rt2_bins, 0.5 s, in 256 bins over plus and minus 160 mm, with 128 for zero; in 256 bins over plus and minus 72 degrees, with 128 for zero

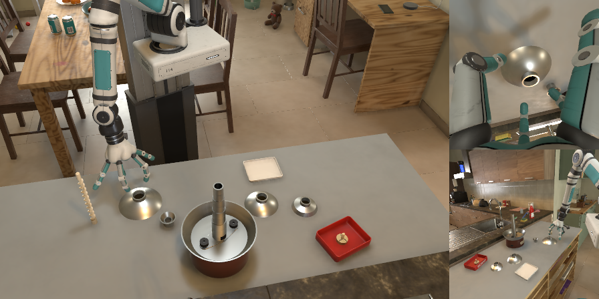R 381 -326 86, 31 5 -95, 94 14 31, 103, tips 0 -60 147, 112 -36 130, 35 48 147, -35 48 147, -112 -36 130. Base. Camera 1384 -542 1096, -64 38 -67, 51 86 0

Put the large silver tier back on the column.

0 129 127 115 128 128 128 89 128 128 128 128 128 128 128 128 128 128 128 128 128 128 128 128 128 128
